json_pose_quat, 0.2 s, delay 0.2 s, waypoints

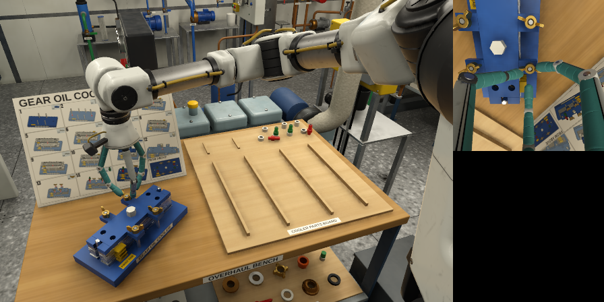R 551 -368 946, 1 1 -100, 60 -80 0, 26, tips 0 -16 199, 24 6 201, -15 9 200. Base. Camera 244 213 1483, 9 -82 -56, -99 -12 1
{"arm": {"position": [0.551, -0.368, 0.946], "rotation": [0.002, -0.949, -0.317, -0.006], "gripper": 0.026, "thumb": [0.000, -0.016, 0.199], "index": [0.024, 0.006, 0.201], "middle": [-0.015, 0.009, 0.200]}, "base": [0.000, 0.000, 0.000]}

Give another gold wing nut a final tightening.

{"arm": {"position": [0.554, -0.364, 0.947], "rotation": [0.003, -0.959, -0.285, -0.009], "gripper": 0.035, "thumb": [0.000, -0.028, 0.201], "index": [-0.022, 0.013, 0.186]}, "base": [0.000, 0.000, 0.001]}
